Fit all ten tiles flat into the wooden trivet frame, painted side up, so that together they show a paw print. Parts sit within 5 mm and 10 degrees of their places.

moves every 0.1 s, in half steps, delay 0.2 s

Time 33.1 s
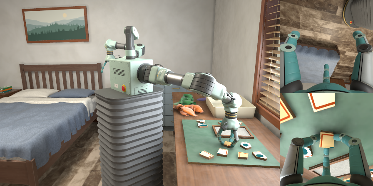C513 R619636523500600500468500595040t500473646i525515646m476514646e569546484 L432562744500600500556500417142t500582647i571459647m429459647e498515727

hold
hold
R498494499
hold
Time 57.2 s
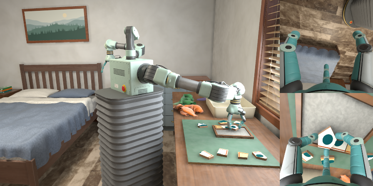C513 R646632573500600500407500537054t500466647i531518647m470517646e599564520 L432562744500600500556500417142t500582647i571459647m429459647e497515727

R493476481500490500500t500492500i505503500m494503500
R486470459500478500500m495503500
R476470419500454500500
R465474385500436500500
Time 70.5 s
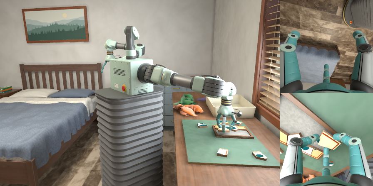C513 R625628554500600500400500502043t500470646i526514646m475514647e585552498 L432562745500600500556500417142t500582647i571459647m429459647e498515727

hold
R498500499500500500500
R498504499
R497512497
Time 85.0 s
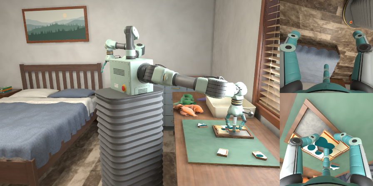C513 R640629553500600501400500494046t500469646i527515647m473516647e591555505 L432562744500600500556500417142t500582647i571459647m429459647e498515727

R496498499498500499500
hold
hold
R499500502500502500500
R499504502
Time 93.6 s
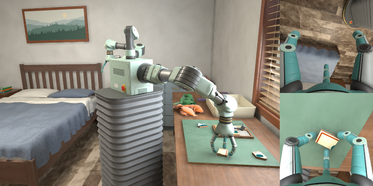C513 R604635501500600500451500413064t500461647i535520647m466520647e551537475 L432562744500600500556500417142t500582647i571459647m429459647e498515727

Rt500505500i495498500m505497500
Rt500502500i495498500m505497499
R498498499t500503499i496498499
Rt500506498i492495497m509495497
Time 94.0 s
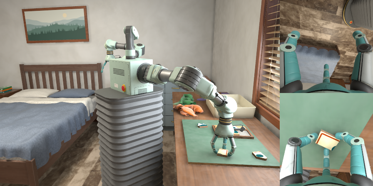C513 R604636501500600500451500413053t500466647i531518647m471517647e551537476 L432562744500600500556500417142t500582647i571459647m429459647e498515727

hold
R498490499
R498476501
R504466507498504499500
R518462519498514499500
R542466543500530500500
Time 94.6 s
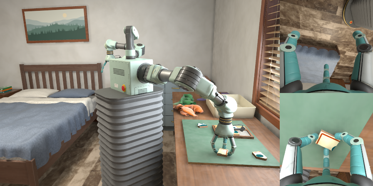C513 R604635501500600500451500413050t500467646i530516646m472516647e551537475 L432562744500600500556500417142t500582647i571459647m429459647e498515727

R570470569500552500500
R594476590500568500500
R606480604500576500500
R610482607500580500500
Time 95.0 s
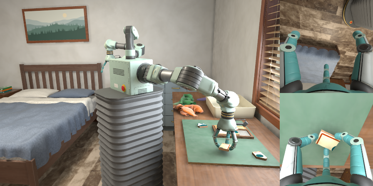C513 R609629507500600500440500420050t500467646i530516646m472516647e555537477 L432562744500600500556500417142t500582647i571459647m429459647e498515727

R610484607501580498500
R608486606501580498500
R606490606501580498500
R606494606500578500500
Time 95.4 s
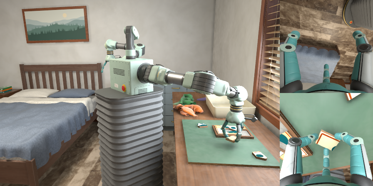C513 R627627524499600500411499454050t500467646i530516646m472516647e572545486 L432562744500600500556500417142t500582647i571459647m429459647e498515727

R603498601500576500500
R588504586500566500500e580532601
R565510565499550498500e559520580
R537512539499530498500i492498498m509496497
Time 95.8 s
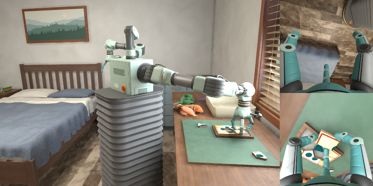C513 R645626542499600500400499497050t500467646i530516646m472516647e588553502 L432562744500600500556500417142t500582647i571459647m429459647e498515727

R516506517
hold
hold
hold
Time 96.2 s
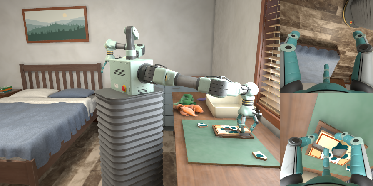C513 R654628550500600500402500520050t500467646i530517646m472516647e596555512 L432562745500600500556500417142t500582647i571459647m429459647e497515727

R498498501
hold
R498502501502500501500
R498508499
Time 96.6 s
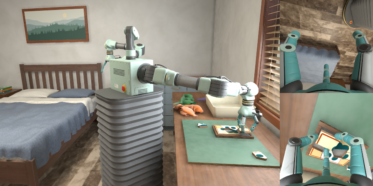C513 R654629550500600500402500520050t500467646i529517646m472516647e596555512 L432562744500600500556500417142t500582647i571459647m429459647e497515727

R498516499
R498520499
R498516499
R498510499
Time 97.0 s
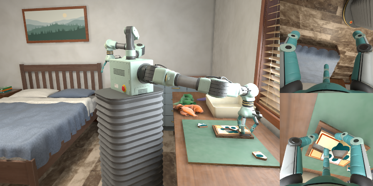C513 R654630550500600501402500520050t500467646i529517646m472516647e596556512 L432562744500600500556500417142t500582647i571459647m429459647e497515727

R499502498
R497498497
hold
hold
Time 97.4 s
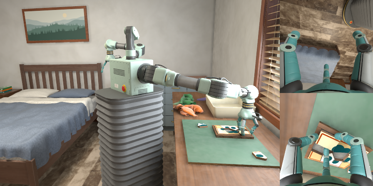C513 R654633550500600501402500520050t500467646i529517646m472516647e596557513 L432562744500600500556500417142t500582647i571459647m429459647e497515727

hold
Rt500504499i494498499m507497498
Rt500501500i498499500m502499500
Rt500499500i501500500m499500500
R498494499t500498500i502501500m498501500
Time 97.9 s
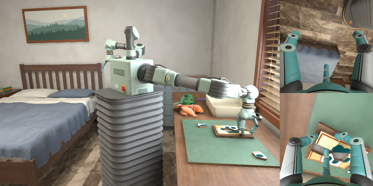C513 R654633550500600501402500520050t500467646i530517646m472516647e596557513 L432562744500600500556500417142t500582647i571459647m429459647e497515727

R498490499t500497500i503502500m497502500
R497482497t500495500i504503500m495503500
R493474481501494498500t500492500i506504500m493505500
R489466458501486498500
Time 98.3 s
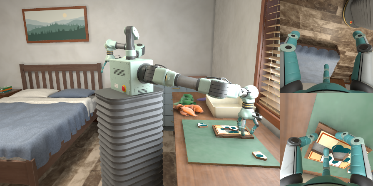C513 R654632550500600501402500520055t500465647i532518647m470517647e596557513 L432562744500600500556500417142t500582647i571459647m429459647e497515727

R484466415500472500500i503502500
R477470378500460500500t500498500
R472478351500452500500
R470484343500448500500
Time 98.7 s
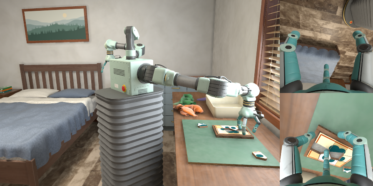C513 R653628545500600501401500514069t500458646i537521647m463522647e593555508 L432562745500600500556500417142t500582647i571459647m429459647e497515727

R469492340500448500500
R470496343498448499500
R472502345498448499500
R473508356498450499500
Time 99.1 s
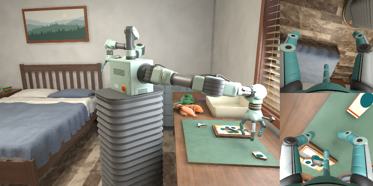C513 R649625520500600501401500486070t500457646i537521647m463522647e584550497 L432562744500600500556500417142t500582647i571459647m429459647e497515727

R477518386500460500500
R482524421498472499500
R490520460
hold
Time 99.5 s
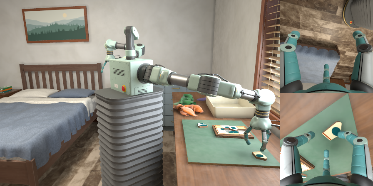C513 R645627495500600500409500459070t500457646i537521647m463522647e577548491 L432562744500600500556500417142t500582647i571459647m429459647e498515727

hold
hold
hold
hold
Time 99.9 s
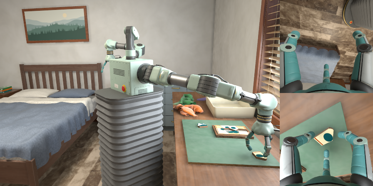C513 R644630490500600500412500453070t500457646i537521647m463522647e577549490 L432562744500600500556500417142t500582647i571459647m429459647e498515727

R496514499t500505500i496498500m505497500
R496530499502500501500
R496536499t500505500i496498500m505497500
R498526499t500505500i495497500m505497499
R498512501t500505500m505497499
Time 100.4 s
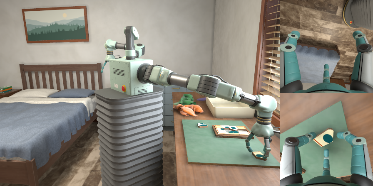C513 R644633490500600500411500453063t500461647i534520647m467520647e578549491 L432562744500600500556500417142t500582647i571459647m429459647e498515727

Rt500505500i495497500m505497500
Rt500505500i495497500m504497500
Rt500505500i495497500m504497500
Rt500499500i495497500m500499500
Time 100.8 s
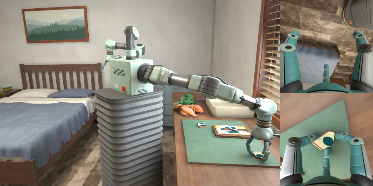C513 R644636490499600501412500453051t500467647i529517647m472517647e579551492 L432562744500600500556500417142t500582647i571459647m429459647e498515727

Rt500503499i496498499m504497499
Rt500507498i492496497m509495497
Ri494496497
R498490499t500508498i494496498m508495497
R498476499m507494497
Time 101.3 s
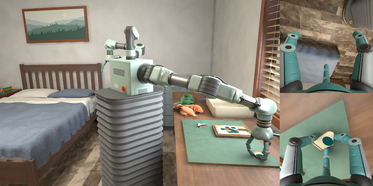C513 R644636490499600501412500453046t500468647i526515647m473516647e579551492 L432562744500600500556500417142t500582647i571459647m429459647e498515727

R499464510501508498500i494496498
R501460527501520498500
R506466562500546500500
R512472601500574500500
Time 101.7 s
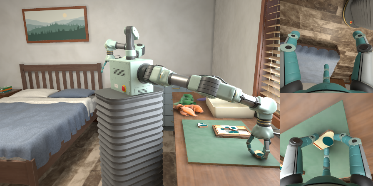C513 R644633490500600501411500454045t500469647i526515646m474516646e578550491 L432562744500600500556500417142t500582647i571459647m429459647e498515727

R518476633500596500500
R519478650499610502500
R520480655499616502500m506493498
R519484657500618500500e554516554
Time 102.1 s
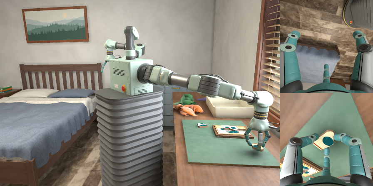C513 R646629504500600501401500486045t500469647i526515646m474516646e579549492 L432562744500600500556500417142t500582647i571459647m429459647e498515727

R519488657500620500500e557516563
R519490657500620500500
R520494655500618500500
R519498650500614500500
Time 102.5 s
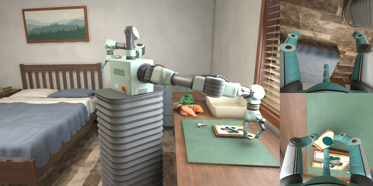C513 R649627529500600500413500550045t500469647i526515646m474516647e587552500 L432562744500600500556500417142t500582647i571459647m429459647e498515727

R516502631500600500500
R511510598500576500500
R504512561500550500500
R500508529
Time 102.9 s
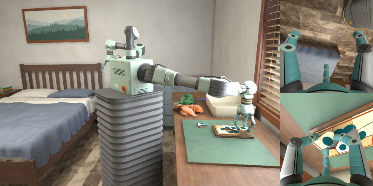C513 R653627554500600500461500592045t500469647i525515646m474516647e596556513 L432562744500600500556500417142t500582647i571459647m429459647e498515727

Ri496496498m507492497
hold
hold
hold
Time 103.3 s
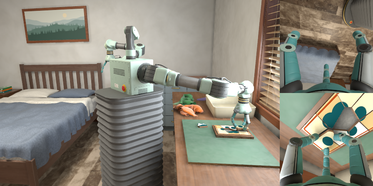C513 R653628562500600500482500598045t500468647i525515646m474515647e599558518 L432562744500600500556500417142t500582647i571459647m429459647e497515727

R498504499501502496500
R498510499500502494500
R498514499
R498512499
R498506499499500498500
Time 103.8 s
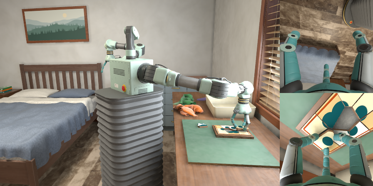C513 R654629562501600500483500598045t500468647i526515646m474515647e599559518 L432562745500600500556500417142t500582647i571459647m429459647e497515727

hold
R496500499
R496498499i497496499
hold
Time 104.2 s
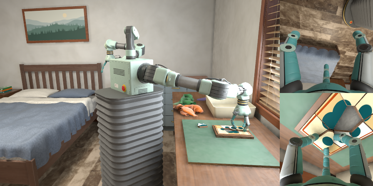C513 R654631562503600499483501598045t500468647i526515646m474515647e598560518 L432562744500600500556500417142t500582647i571459647m429459647e497515727

hold
Rt500504499i498498500m503496499
R498496499t500501500i499500500m499500500
Rt500499500i501501500m499501500
R498494499t500497500i502502500m498501500
R498490499t500496500i504502500m497502500
R496484501500498500500t500493500i507504500m493504500
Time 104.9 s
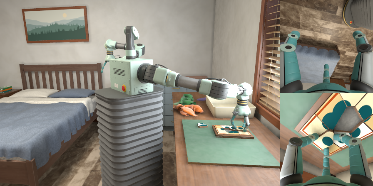C513 R654631562503600499483501598048t500467647i526515646m472516647e598560518 L432562744500600500556500417142t500582647i571459647m429459647e497515727

R483478508500486500500t500492500i509505500m491505500
R466472518500466500500
R439472535499432502500i505502500
R412476551498402501500
